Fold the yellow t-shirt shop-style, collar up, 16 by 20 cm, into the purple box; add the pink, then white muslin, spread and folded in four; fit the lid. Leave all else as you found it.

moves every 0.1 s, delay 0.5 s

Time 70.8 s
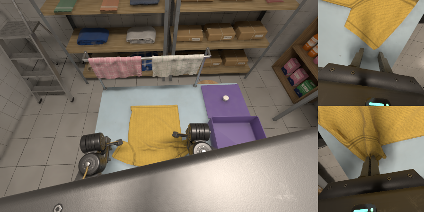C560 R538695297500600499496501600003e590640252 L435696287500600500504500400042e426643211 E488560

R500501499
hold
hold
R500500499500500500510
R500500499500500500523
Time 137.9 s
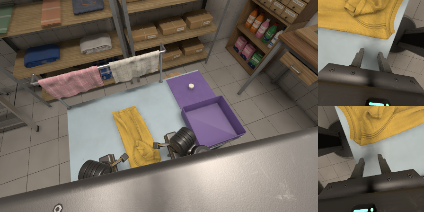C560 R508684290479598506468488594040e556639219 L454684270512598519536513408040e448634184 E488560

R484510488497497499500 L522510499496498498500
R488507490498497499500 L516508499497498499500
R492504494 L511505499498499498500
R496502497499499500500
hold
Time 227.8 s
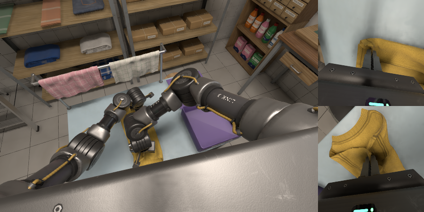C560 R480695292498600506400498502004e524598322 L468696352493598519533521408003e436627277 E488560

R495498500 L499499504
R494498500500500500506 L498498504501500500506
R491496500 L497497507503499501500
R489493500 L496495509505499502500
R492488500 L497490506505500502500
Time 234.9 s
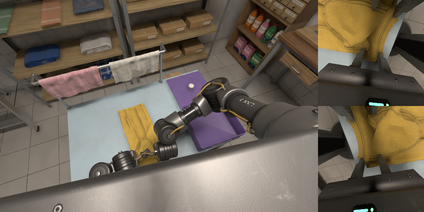C560 R498697282485599502467493594039e553610323 L472697275510599511535507407038e430642205 E488560

hold
L500502500500500500490
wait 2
L499501500
L499501500500500499497
L500502500
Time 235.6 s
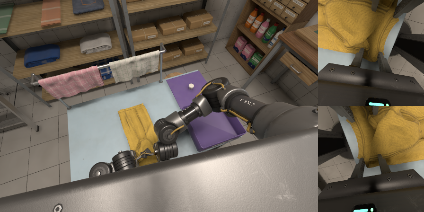C560 R498697282485599502467494594039e553610322 L472696275510599511535507407040e430642205 E488560

L500502500500500500490
L500502500500500500490
hold
hold
L500502499500500500491
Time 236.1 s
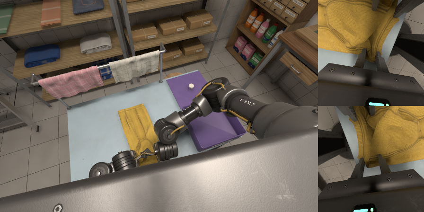C560 R498697282485599502467494594039e553610322 L472697275511599511535507407028e430642205 E488560

hold
hold
L500502499499500500500
L500502499499500500495
L500502499499500500495
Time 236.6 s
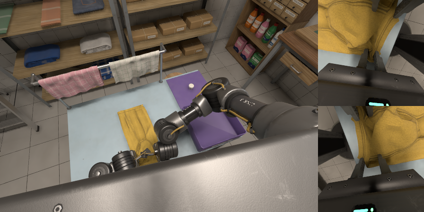C560 R498697282485599502467493594039e553610322 L472697275511599512535507407013e429642205 E488560

R500501500500500500503
L500503500
hold
R500501500500500500497 L500502499500500500490
hold
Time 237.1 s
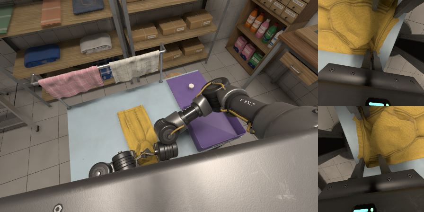C560 R498697282485599502467493594039e553610322 L472697275510599512535507407006e429642205 E488560

hold
hold
hold
hold
hold
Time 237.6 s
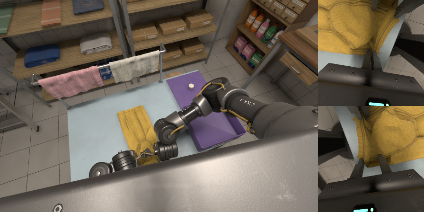C560 R498697282485599502467493594039e553610322 L472697275510599512535508407005e428642206 E488560

R500501500500500500490
R500502500
hold
hold
hold
hold
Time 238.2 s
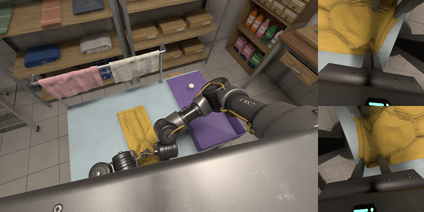C560 R498697282485599502467493594039e553610322 L472697275510599512535508407005e429642206 E488560

R500502500500500500490
hold
hold
R501502499
R501502499499500500490
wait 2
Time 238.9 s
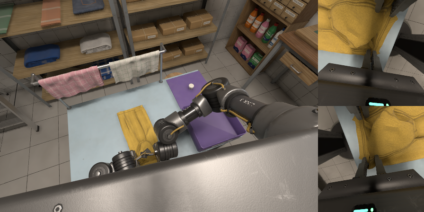C560 R498697282485599502467493594020e553610322 L472697275510599512535508407005e429642206 E488560

hold
R501503499500500500495
R501502499500500500495
hold
hold
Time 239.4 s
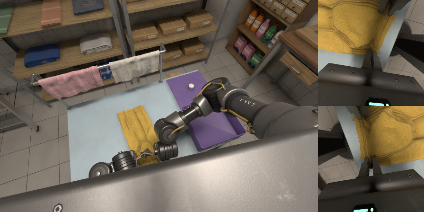C560 R498697282485599502467493594011e553610322 L472697275510599512535508407005e429642206 E488560

hold
R501503500499500499490
hold
R501502500
R501502500500500500500
hold
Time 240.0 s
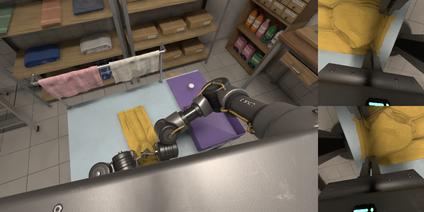C560 R498697282485599502467493594006e553610322 L472697275510599512535508407005e429642206 E488560

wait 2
R500496500500500500500 L499496500501500501500
R500489501501500500500 L499489501503500501500
R499480502502500501500 L499480503507499502500
R499473503503500501500 L499473504509499503500
R497470504503501501500 L498470505510499504500
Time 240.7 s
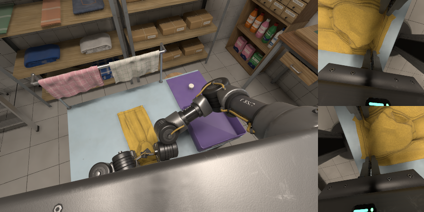C560 R498697282485599502467493594005e553610322 L472697275510599512535508407005e429642206 E488560

R496470505504501501500e475476512 L498470505510498503500
R497470507504501501500e468467515 L497471506510498504500
R497471510505501501500e465462515 L496471508511498504500
R496473512505501501500e467461513 L496473512511498504500
R495473514506501502500e469461511 L495473515511499504500
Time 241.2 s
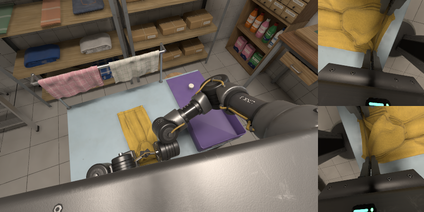C560 R497688283483598505467490594005e549605325 L472688276506597522535518408005e419642210 E488560

R494475517505500502500e478464508 L494475518509499503500
R493478520504500501500e490471508 L493477520508499503500
R491483523 L492482523
R490487526 L491487526
R490491528 L491491527
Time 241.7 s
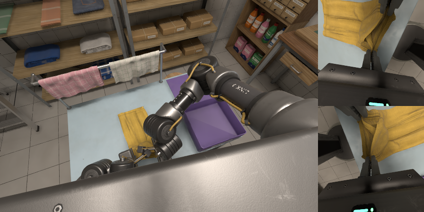C560 R496673288481597513469481593005e534587332 L470673280499592540536537415005e412642221 E488560

R490493528 L490493528
R490496528 L489495528
R489497528 L489497528
R490500528 L489500528
R490503528499500500500 L490503529499500500500
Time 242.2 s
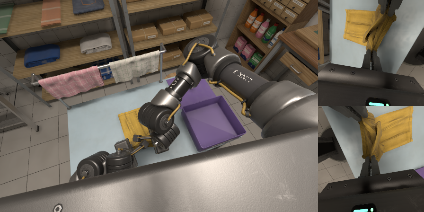C560 R491664299480596517470477592005e536576337 L466664291496588547536545418005e414642224 E488560

R490507527498500500500 L490505528498500499500
R490509527496500499500e508499502 L491508526497500499500
R491511526496499499500 L490510525496500498500
R491512525496499499500 L490512525495501498500
R492514523495500498500 L491513524495501498500
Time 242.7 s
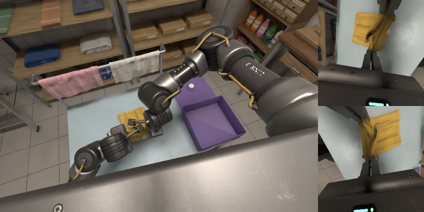C560 R486663313480596517469477592005e544574339 L461663306496588547536545418005e418643228 E488560

R492514523495500498500 L491514523495501499500
R491516523496499498500 L491516523494501498500
R491517522496499499500 L491518522494501498500
R492519520496500499500 L493519521494500498500
R493520519496500499500 L493520519494500498500
